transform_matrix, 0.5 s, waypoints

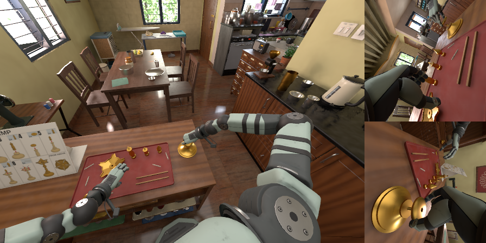R 479 -259 940, 41 -8 -91, 16 99 -2, 35, tips 13 5 105, 12 67 105, 5 38 52, -9 36 47. L 447 111 951, 40 -10 -91, -63 69 -36, 52, tips 13 -7 105, 18 -72 105, 3 -72 105, -10 -72 102. Base. Head -27 46. Camera 126 -38 1547, 62 -32 -72, -46 -89 0
right matrix: -0.896 0.160 0.415 0.479 0.139 0.987 -0.081 -0.259 -0.422 -0.015 -0.906 0.940; gripper: 0.035; thumb: 0.013 0.005 0.105; index: 0.012 0.067 0.105; middle: 0.005 0.038 0.052; ring: -0.009 0.036 0.047
left matrix: -0.658 -0.635 0.405 0.447 -0.721 0.686 -0.097 0.111 -0.216 -0.356 -0.909 0.951; gripper: 0.052; thumb: 0.013 -0.007 0.105; index: 0.018 -0.072 0.105; middle: 0.003 -0.072 0.105; ring: -0.010 -0.072 0.102
base: 0.000 0.000 0.000
head: -0.479 0.799

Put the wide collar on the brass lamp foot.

right matrix: -0.895 0.160 0.416 0.481 0.138 0.987 -0.083 -0.259 -0.424 -0.017 -0.906 0.934; gripper: 0.020; thumb: 0.013 0.017 0.104; index: 0.013 0.056 0.104; ring: -0.009 0.035 0.047
left matrix: -0.658 -0.635 0.405 0.447 -0.721 0.685 -0.098 0.111 -0.215 -0.356 -0.909 0.951; ring: -0.010 -0.073 0.102
